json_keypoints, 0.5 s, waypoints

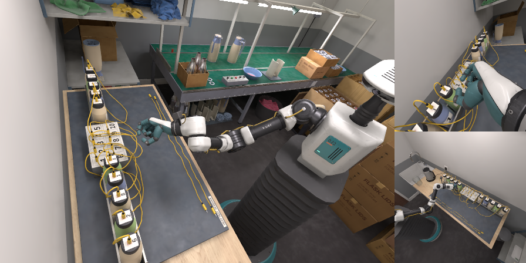R 611 -547 285, 80 -15 -58, -15 -99 4, 9, tips 18 30 107, 18 65 108, 6 44 74, -10 40 66, -21 40 59. Base. Camera 919 -112 870, -62 -39 -68, -68 70 21
{"arm": {"points": [514.9, -529.6, 354.2, 613.3, -532.8, 284.0, 608.8, -561.8, 285.2], "thumb": [17.7, 29.7, 106.7], "index": [17.5, 64.6, 107.8], "middle": [6.4, 43.6, 74.4], "ring": [-9.5, 40.0, 65.6], "little": [-21.4, 39.5, 59.3]}, "base": [0.0, 0.0, 0.000]}

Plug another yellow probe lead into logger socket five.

{"arm": {"points": [514.6, -532.0, 353.3, 612.9, -535.1, 283.1, 608.5, -564.1, 284.3], "thumb": [17.7, 29.8, 106.7], "index": [17.3, 64.3, 107.7], "middle": [6.3, 43.7, 74.6], "ring": [-9.6, 40.3, 64.9], "little": [-21.2, 39.6, 59.4]}, "base": [3.0, 11.7, 0.000]}
